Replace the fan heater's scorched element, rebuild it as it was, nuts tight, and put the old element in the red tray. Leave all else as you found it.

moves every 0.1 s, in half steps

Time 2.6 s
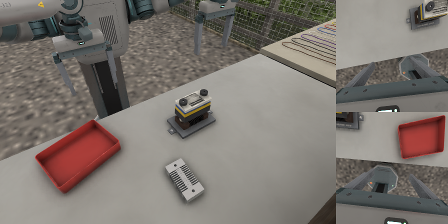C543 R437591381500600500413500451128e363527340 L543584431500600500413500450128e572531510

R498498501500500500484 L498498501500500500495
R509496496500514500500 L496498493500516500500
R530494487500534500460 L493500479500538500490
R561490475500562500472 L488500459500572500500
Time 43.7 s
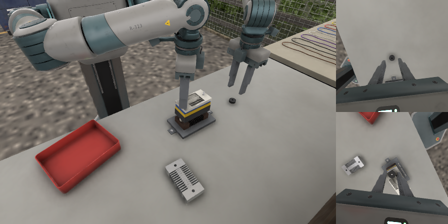C543 R512594363500600500515500599037e428543357 L564607395500600500553500415046e569530480

R496498501500630500500e501490502
R496500501500644500500
R496498501498650499500
R498498499498650499500e505492505
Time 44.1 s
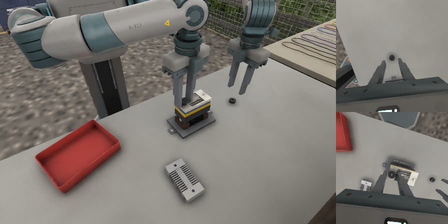C543 R511595362500600500577500564037e428541357 L564607395500600500553500415046e569530479

R498498501498650499500
R498498501500650500500
R498498501500652500500e505490505
R496498501500652500500
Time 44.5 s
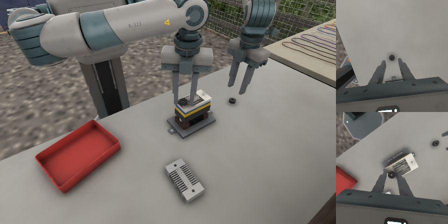C543 R512595362500600500597500477037e427540357 L564607395500600500553500415046e569530480

R496498501500652500500
R496498501500650500500e503488505
R498498501500650500500
R498498501499650502500
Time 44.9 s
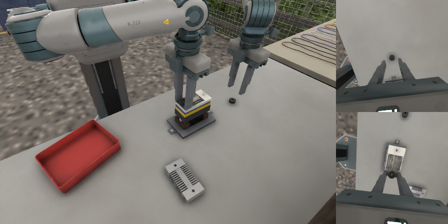C543 R511595362500600500550500413037e427538358 L564607395500600500553500415046e569530480

R498496501500652500500
R498498501500652500500e503488505
R496498501498652499500
R496498501500650500500
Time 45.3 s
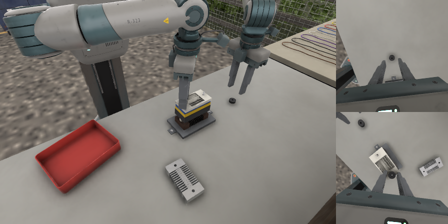C543 R512595362500600500480500402037e427536358 L564607395500600500553500415046e569530480

R496498501500650500500e503488505
R498498501500650500500
R498498499500652500500e504480509
R498498501500652500500
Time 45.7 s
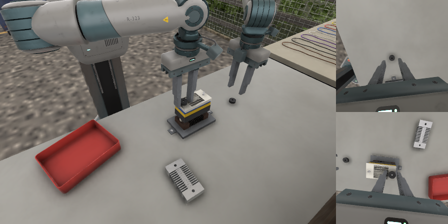C543 R511595362500600500410500457037e426533359 L564607395500600500553500415046e569530480

R498496501500652500500
R498496501498650499500
R496498501498650499500e504482509
R496498501500644500500
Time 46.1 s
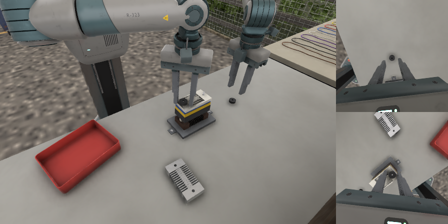C543 R511595362500600500407500537037e426530360 L564607395500600500553500415046e569530480

R496498501500608500500
R498498501500560500476
R498498501500484500500
R498498501501420498500e505514497
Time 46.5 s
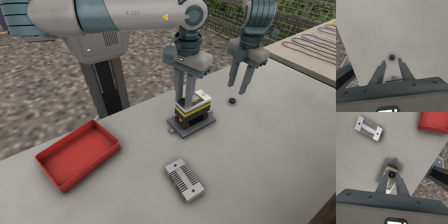C543 R511595362500600500421500561025e426528360 L564607395500600500553500415046e569530480

R498498501501374498500
R498498501501354498500
R498498501500348500500e507526496
R498498499501348498500
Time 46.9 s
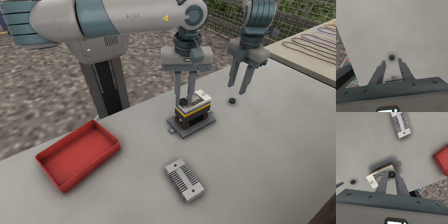C543 R511595362500600500400500499025e426531359 L564607395500600500553500415046e569530480

R498498501502348501500
R498498501502348501500e506520500
R498498501502346499500
R498498501502346499500
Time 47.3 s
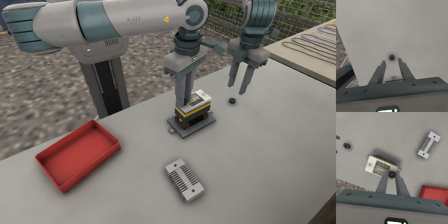C543 R511595362500600500441500419025e427534359 L564607395500600500553500415046e569530480

R499498502502346499500e506518500
R499498502502346499500
R499498502502346499500
R498498501502348499500
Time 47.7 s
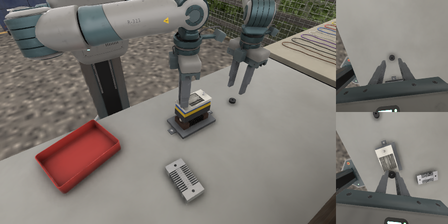C543 R511594362500600500521500402025e427536358 L564607395500600500553500415046e569530480

R498498501502348501500e508516502
R498498501500348500500
R498498501500346500500
R498498501500346500500e508514502
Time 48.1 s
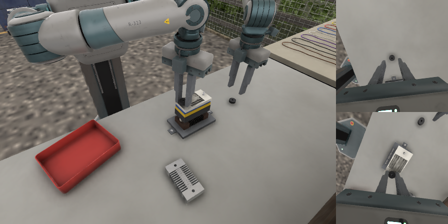C543 R511594362500600500581500441024e427539358 L564607395500600500553500415046e569530480

R498496501502346501500
R498496501502346501500
R498496501502346501500e507508504
R498496501501346498500
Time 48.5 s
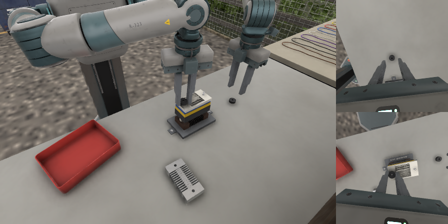C543 R511594362499600500595501531024e428541358 L564607395500600500553500415046e569530480

R498496501501346498500
R498496501501346498500
R498496501502348499500e504508501
R498496501502354501500
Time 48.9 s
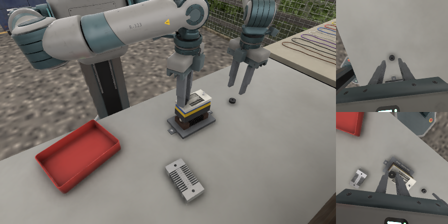C543 R511594362500600499541501591024e428542357 L564607395500600500553500415046e569530480

R498496501502394501500
R498496501502438501500
hold
hold
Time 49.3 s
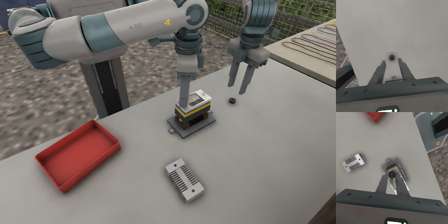C543 R511594362500600499506501600024e428542357 L564607395500600500553500415046e569530480

hold
hold
R498498501501506498513
R498498501501518498500
R498498501500556500500
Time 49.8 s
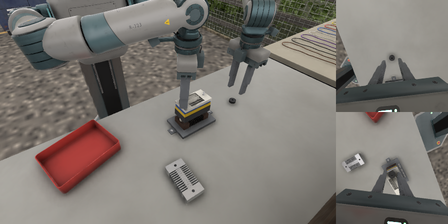C543 R511594362500600499507501600037e428542357 L564607395500600500553500415046e569530480

R498498501500596500500
R498498501500628500500e505492505
R498498501500644500500
R496498501500650500500
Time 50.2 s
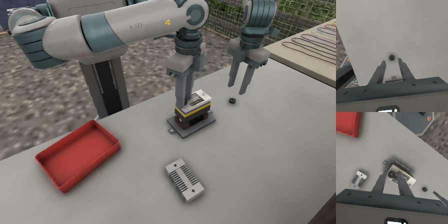C543 R512594363500600500562500578037e428541357 L564607395500600500553500415046e569530480

R496498501500650500500
R496498501498650499500e503492503
R496498501498650499500
R498498501498652499500
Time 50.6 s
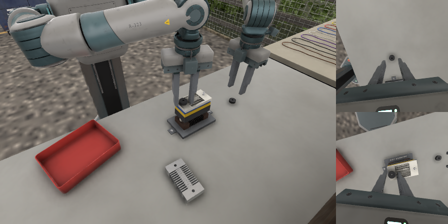C543 R511594362500600500600500508037e427540357 L564607395500600500553500415046e569530480

R498498501500652500500e503490505
R498498501500652500500
R496498499500650500500
R498498501500650500500e503490505
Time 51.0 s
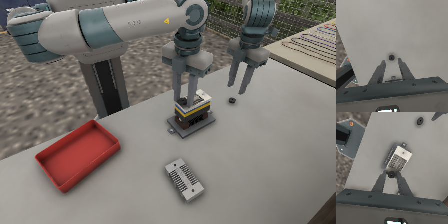C543 R512594362500600500573500432037e427538358 L564607395500600500553500415046e569530480

R496498501500650500500
R498498501500652500500
R498498501500652500500e503490505
R498498501500652500500
